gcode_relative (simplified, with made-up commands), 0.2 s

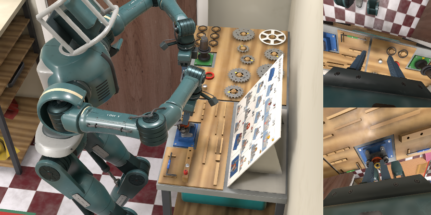R 408 -6 85, -16 1 -99, -7 -100 0, 18. L 376 232 112, 0 -1 -100, 1 100 -1, 61. Base. Camera 630 -1411 1428, -16 73 -67, 98 17 -5

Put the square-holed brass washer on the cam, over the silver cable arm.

T1 G91 G1 X1.1 Y0.1 Z-1.7 A0.0 B0.0 C0.7 S15.2
